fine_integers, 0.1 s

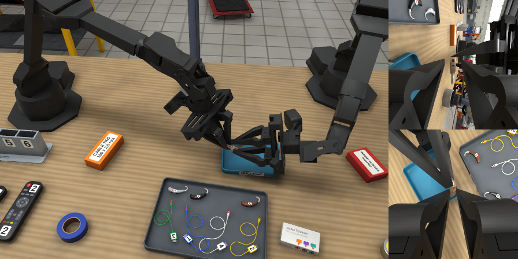R 347 38 101, 22 40 -89, 78 -62 -9, 10. L 356 65 101, -31 -92 -24, -15 -21 97, 26. Camera 826 -71 633, -71 6 -71, 9 100 -1
34688,3777,10148,-25433,-11947,-5513,962,35603,6530,10132,17846,-3632,-1841,2600

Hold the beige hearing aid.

34663,3803,10155,-25432,-11947,-5514,489,35572,6467,10134,17847,-3637,-1853,2600
